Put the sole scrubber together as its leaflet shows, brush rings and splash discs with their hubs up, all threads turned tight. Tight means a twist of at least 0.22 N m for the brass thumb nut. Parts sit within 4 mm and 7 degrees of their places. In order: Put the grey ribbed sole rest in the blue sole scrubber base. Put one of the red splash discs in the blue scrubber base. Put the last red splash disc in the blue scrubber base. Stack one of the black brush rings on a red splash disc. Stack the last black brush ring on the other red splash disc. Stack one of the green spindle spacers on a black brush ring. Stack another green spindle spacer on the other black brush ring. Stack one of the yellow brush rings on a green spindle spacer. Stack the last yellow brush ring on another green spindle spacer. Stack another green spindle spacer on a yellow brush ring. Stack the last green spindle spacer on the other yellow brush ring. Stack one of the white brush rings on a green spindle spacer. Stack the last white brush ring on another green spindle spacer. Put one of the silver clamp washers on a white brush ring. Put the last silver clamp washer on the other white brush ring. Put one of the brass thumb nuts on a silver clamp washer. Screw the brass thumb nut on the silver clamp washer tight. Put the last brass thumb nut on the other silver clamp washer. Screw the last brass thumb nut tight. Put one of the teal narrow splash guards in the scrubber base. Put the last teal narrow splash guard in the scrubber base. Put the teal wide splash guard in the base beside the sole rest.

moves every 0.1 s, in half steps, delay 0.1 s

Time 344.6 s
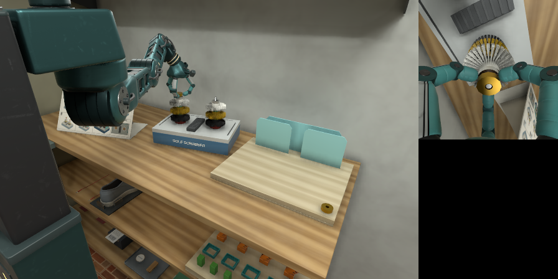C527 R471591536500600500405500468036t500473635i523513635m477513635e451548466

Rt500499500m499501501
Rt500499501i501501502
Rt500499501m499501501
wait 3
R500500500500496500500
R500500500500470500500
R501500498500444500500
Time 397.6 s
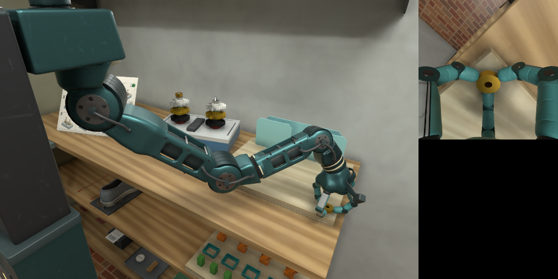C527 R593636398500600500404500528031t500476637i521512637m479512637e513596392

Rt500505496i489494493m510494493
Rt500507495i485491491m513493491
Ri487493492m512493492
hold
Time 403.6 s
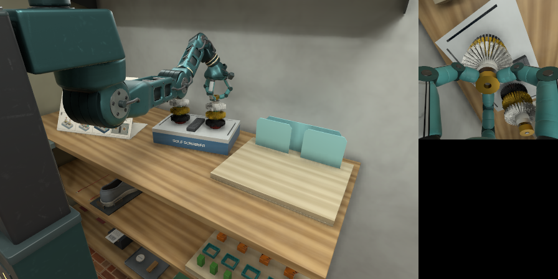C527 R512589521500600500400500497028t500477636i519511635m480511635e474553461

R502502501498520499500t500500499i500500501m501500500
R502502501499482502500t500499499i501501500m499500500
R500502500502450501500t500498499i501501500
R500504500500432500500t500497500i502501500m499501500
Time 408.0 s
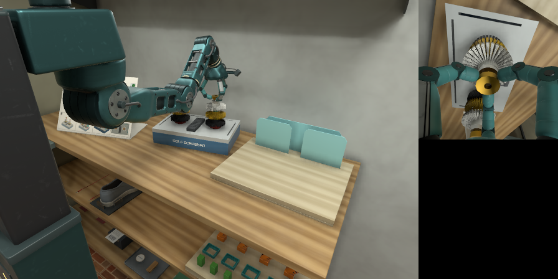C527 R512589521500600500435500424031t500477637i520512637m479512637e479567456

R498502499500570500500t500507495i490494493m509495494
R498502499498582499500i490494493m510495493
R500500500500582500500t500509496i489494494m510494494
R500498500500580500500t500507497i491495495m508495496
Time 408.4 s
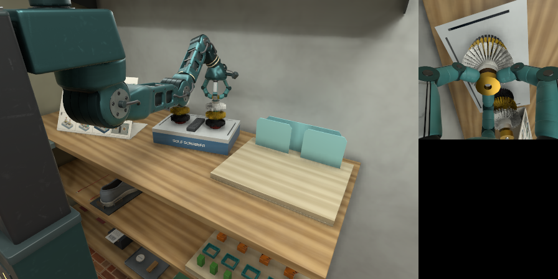C527 R512590521499600500404499471028t500478636i519511635m481511635e475560459

R501498498499572497500t500505498i493496497m506497497
R501498498499544497500t500502499i497499499m502499499
R500498500500514500500t500499500i501500500m500500499
R500498500500476500500t500498500m499501500
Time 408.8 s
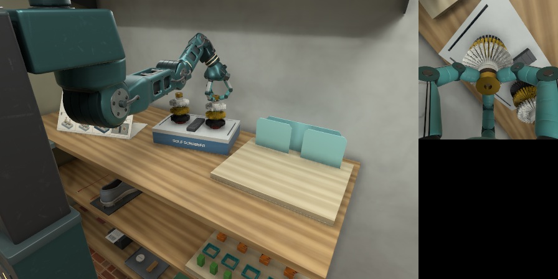C527 R512590521500600500400500505029t500477636i520511636m480512636e474548461

R501498498500446500500t500498499i502501499m499501499
R501500498500430500500t500498499m498501499
R500502500500422500500
R500500500502418501500
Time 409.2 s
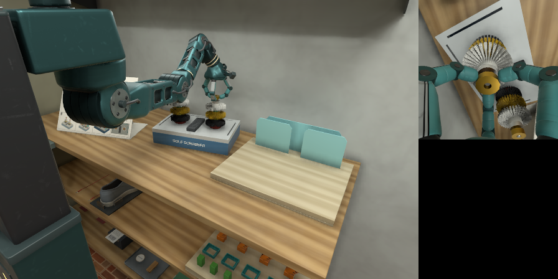C527 R512590521500600500409500458034t500474636i521512635m478513635e476563459

R501500498501418503500t500501501i501501501m499501501
R501500498500438500500t500504501i497499501m503499502
R502500501500470500500
R500500500499512502500
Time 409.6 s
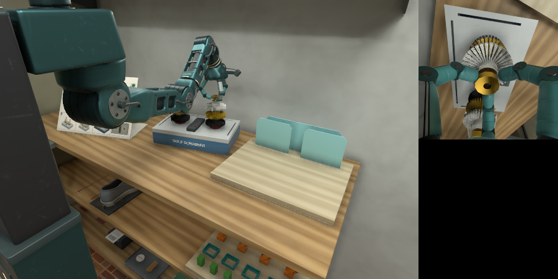C527 R512589521500600500437500423031t500476637i520512636m479512637e479567456

R498500499499554502500t500502499i498499499m502499498
R498500499500578500500t500505496i494496495m507496494
R500500500501582498500t500508495i490494493m511494492
R500500500501582498500
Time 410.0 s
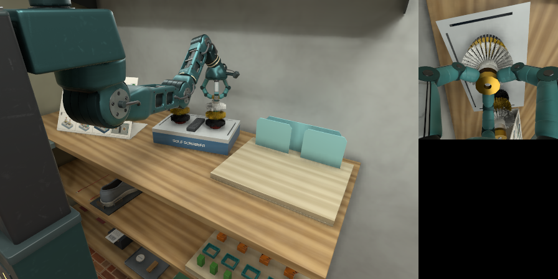C527 R512590521499600500407500462028t500478635i519511635m480512635e476562459

R500498500500578500500t500507497i491495495m510494495
R501496498498562499500t500504499i495497498m505497498
R500496500499534497500t500500499i499500500m501500500
R500498500501498498500t500499500i501500500m499500500
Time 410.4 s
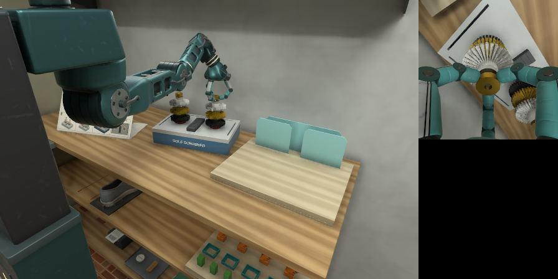C527 R512590521500600500400500506029t500478636i519511636m480512636e474548461

R500498500500462500500t500498499i501501499m499501499
R500500500499438502500t500498499i502501499m498501499
R500500500500426500500
R501500498500420500500t500499500
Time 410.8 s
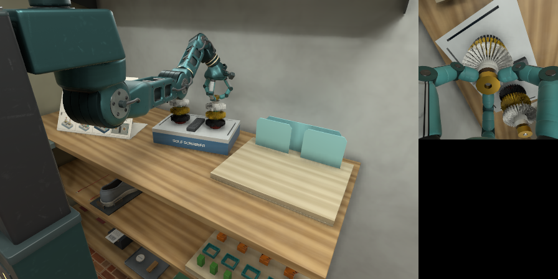C527 R512589521500600500406500466033t500475635i521512635m478513635e475561459

R501500498500418500500
R501500498502422501500t500503501i499499501m501499501
R500502500502450501500i497498501m503498501
R500500500499482502500t500500501
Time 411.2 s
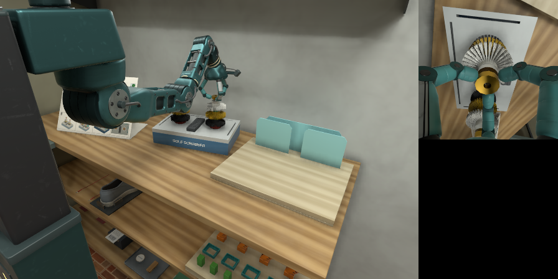C527 R512589521501600501436501423032t500476636i521512636m478513636e479568456

R498500499499496502500t500501500i499499500m501499500
Rt500505497i495497496m506497496
Rt500510495i490494493m510494493
Rt500508496i492495495m508495495
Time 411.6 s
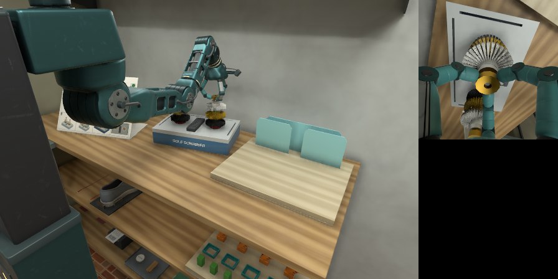C527 R512590521500600500437500422028t500477636i519511635m480511635e479567456

Rt500508496i492495496
Ri493496496
R500500500498506499500t500507497m507496497
R500500500498534499500
R500498500500566500500t500506497i494496497m506496497
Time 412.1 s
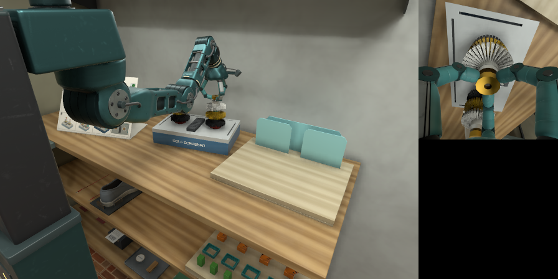C527 R512590521500600499433500426028t500478636i519511635m480511635e478566457

R500500500500580500500i495496497
R500500500501580498500
R500500500499574497500t500505497i495497497m505496497
R500500500498568499500
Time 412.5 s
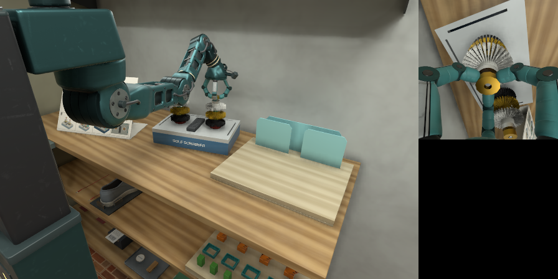C527 R512590521500600500403500475028t500477636i519511635m480511635e475557460

R500498500500552500500t500503499i497498499m503498499
R500498500501528498500t500501500i499500500m501500500
R502500501500498500500t500499500i501500500m499500500
R502500501500464500500t500498500i501501500m499501500
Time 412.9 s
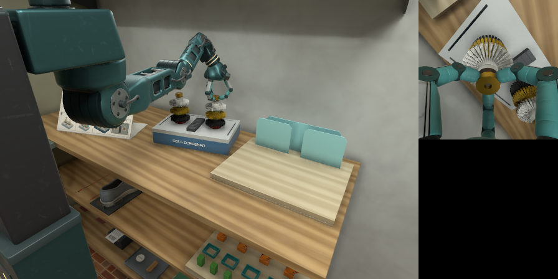C527 R512589521500600500400500505029t500477637i519511636m480512636e474549461

R502500501500440500500t500498499i502501499m498501499
R500502500500428500500t500497499
R501500498500422500500i501501499m498501500
R501500498500418500500t500499500m499500500
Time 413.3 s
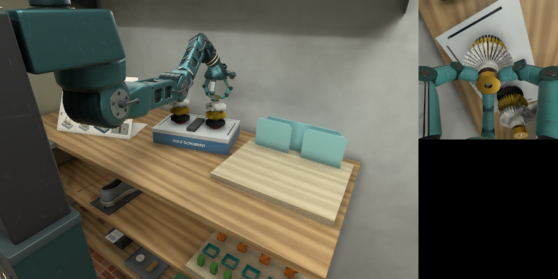C527 R512590521500600500408500460034t500474636i521512635m478513635e476563458

R500500500500420500500t500503501i499500501m501500501
R500500500499448502500t500505501i497498501m503498501
hold
R500500500500526500500t500501500i499500500m501500500
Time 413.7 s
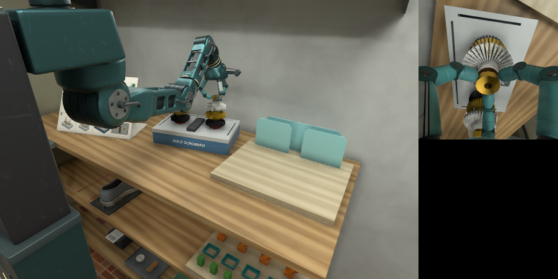C527 R512589521500600499436500423031t500476637i521512636m478512636e479567456

R501502498500564500500t500503497i495497496m505497496
R500500500500580500500t500507495i491495493m510494493
R500500500501582498500t500508495i490494493m511494493
R500498500501576498500t500508496i490494494
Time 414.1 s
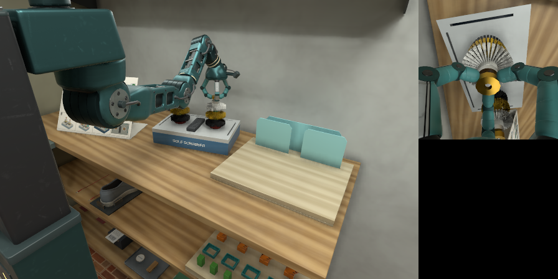C527 R512590521500600499408499460028t500478635i519511635m480511635e475561459

R500496500500568500500i490494495m509495495
R500496500500554500500t500504498i494497497m506497497
R500496500501530498500t500501500i499499500m501499500
R500498500501500498500t500499500i501500500m499500500
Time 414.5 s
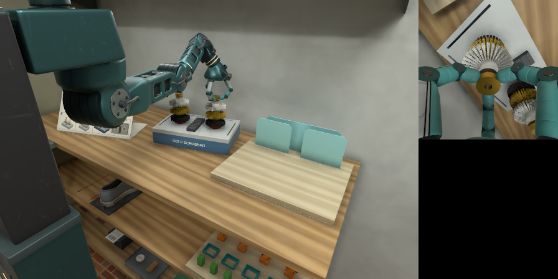C527 R512590521500600500400500505028t500478636i519511635m480511635e474548461

R500498500500466500500t500498499i501501499m499501499
R500500500499442502500t500498499i501501499m498501499
R501500498499430502500
R501500498500422500500t500499500
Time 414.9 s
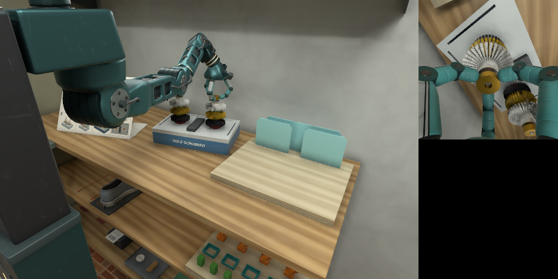C527 R512589521500600500403500476033t500475635i521512635m478512635e475560459

R503500499500418500500
R502502501500420500500t500502501i500500501m500500501
R500500500500444500500t500503501i498499501m503498501
Rt500503501
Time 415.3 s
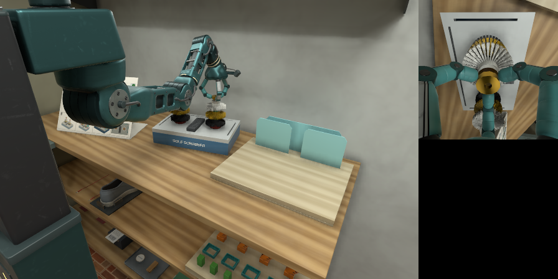C527 R512590521501600499433500426033t500476636i521512635m478513635e479567456

R501500498501522503500t500501500i499500500m501500500
R501502498501560503500t500503498i496497497m505497497
R500502500500580500500t500506496i492495495m508495494
R500500500499582497500t500507496i491495495m509495494
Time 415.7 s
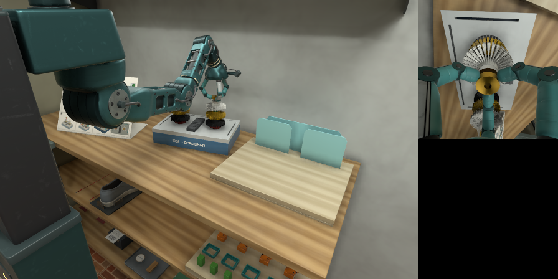C527 R512590521499600500417499444030t500477636i520511635m479512636e477563458

R500498500499576497500i491495495m509495494
R500498500500568500500
R500498500500558500500t500504498i494497497m506496497
R500496500501534498500t500501499i498499499m502499499
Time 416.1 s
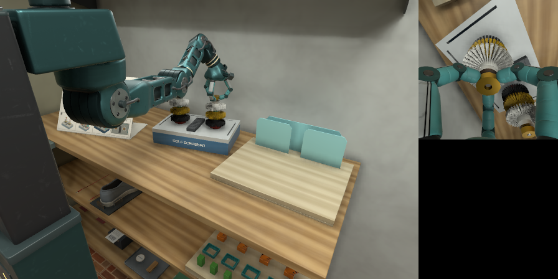C527 R512590521499600500400499497028t500479635i519511635m480512635e474550461

R500496500501504498500t500499500i501500500m499500500
R500498500500470500500t500498500i501501500m499501500
R500498500500444500500t500498500i501501500m498501500
R500500500500430500500t500498500
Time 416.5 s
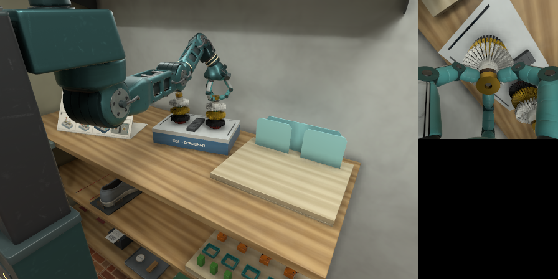C527 R512589521500600500400500490032t500477636i521512635m478513635e474556460

R500502500499422502500i501501499
R500502500499418502500
R503500499500418500500t500501501i500500501m500500501
R503500499500442500500t500503501i497499502m503498501
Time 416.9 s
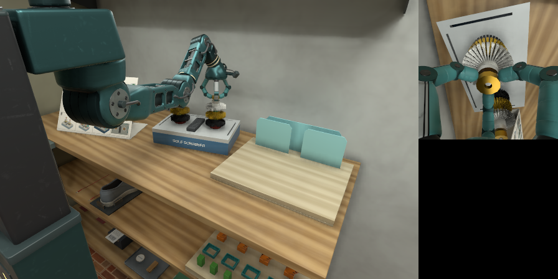C527 R512589521500600499423500436034t500475636i522512635m477513635e478566457

R501500498502474501500
R498500499502516501500t500500499i500500501m501500500
R500500500499558502500t500504497i495497496m506497496
R500500500499578502500t500506496i494496495m507496495
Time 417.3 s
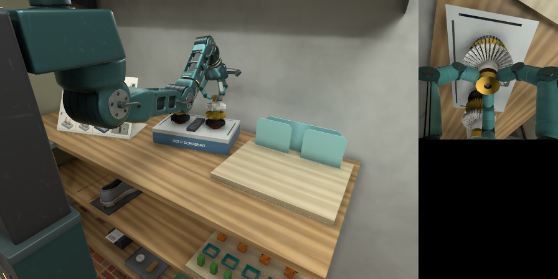C527 R512589521500600500427500431031t500476636i520512637m478513637e478565457

R500500500501582498500i493496495m508495495
R500498500499578497500i493496495
R500498500498570499500i492496495m508495495
R500498500500558500500t500503498i495497497m506497497
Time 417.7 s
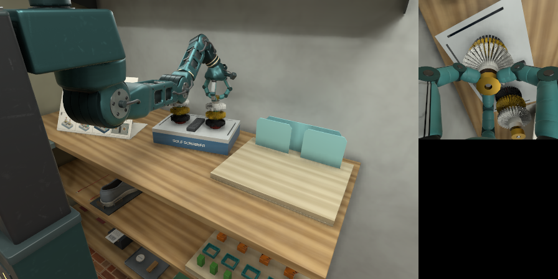C527 R512590521500600500401500484028t500478635i519511635m480512635e475554461

R500498500501536498500t500501499i498499499m502499499
R500498500501508498500t500499500i501500500m499500500
R500498500500472500500t500498500i501501500m499501500
R500498500500446500500t500498500i502501500m498501500
